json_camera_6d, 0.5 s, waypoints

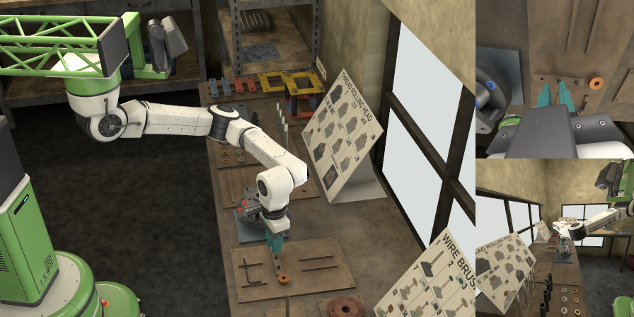R 104 245 1542, 5 81 59, 40 52 -75, 19. Base. Camera 1962, -5 -81 -58
{"arm": {"position": [0.104, 0.245, 1.542], "rotation": [0.916, -0.269, 0.297, 0.398, 0.522, -0.754], "gripper": 0.019}, "base": [0.000, 0.000, 0.000]}

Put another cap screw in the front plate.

{"arm": {"position": [0.108, 0.259, 1.540], "rotation": [0.911, -0.273, 0.308, 0.409, 0.516, -0.752], "gripper": 0.019}, "base": [0.000, 0.000, 0.000]}
